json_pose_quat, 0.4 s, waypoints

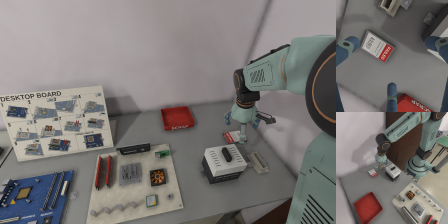R 386 -216 155, -2 -24 -97, 6 97 -24, 104, tips 0 -60 147, 52 30 146, -52 30 146. Base. Camera 60 189 633, 72 -19 -67, -25 -97 0
{"arm": {"position": [0.386, -0.216, 0.155], "rotation": [0.008, -0.031, -0.992, 0.123], "gripper": 0.104, "thumb": [0.000, -0.060, 0.147], "index": [0.052, 0.030, 0.146], "middle": [-0.052, 0.030, 0.146]}, "base": [0.000, 0.000, 0.000]}

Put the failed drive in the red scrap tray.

{"arm": {"position": [0.449, -0.292, 0.060], "rotation": [0.011, -0.029, -0.967, 0.253], "thumb": [0.000, -0.060, 0.146], "index": [0.053, 0.030, 0.147]}}
